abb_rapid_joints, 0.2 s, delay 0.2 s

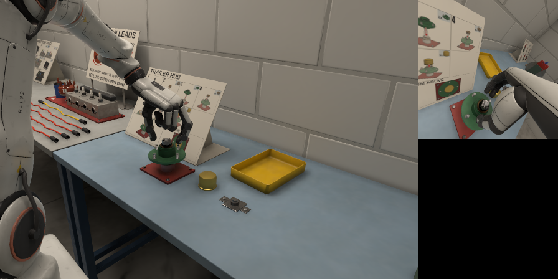R joints -40 20 95 -65 86 83, 576 262 123, 0 -1 -100, 61 -79 1, 63, tips 22 23 176, 34 108 177, 9 108 178, -14 57 89, -31 56 79. Torso joints 413. Camera 29 -461 492, 66 64 -39, 71 -71 2
MoveAbsJ [-40.5,20.1,94.9,-64.6,85.6,83.1], vmax, fine, tool0;
g_MoveTo 63.5;
Set_thumb [21.9,22.9,176.1];
Set_index [33.8,107.7,177.3];
Set_middle [9.0,107.5,177.7];
Set_ring [-14.3,57.2,88.7];
Set_little [-30.6,56.4,79.4];
Set_torso [413.0];

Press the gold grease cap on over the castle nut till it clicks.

MoveAbsJ [-36.9,16.2,94.9,-64.8,87.9,77.3], vmax, fine, tool0;
g_MoveTo 63.3;
Set_thumb [21.4,24.7,175.9];
Set_index [33.4,108.5,178.4];
Set_middle [9.3,108.7,177.7];
Set_ring [-14.3,57.5,93.1];
Set_little [-29.7,55.4,84.4];
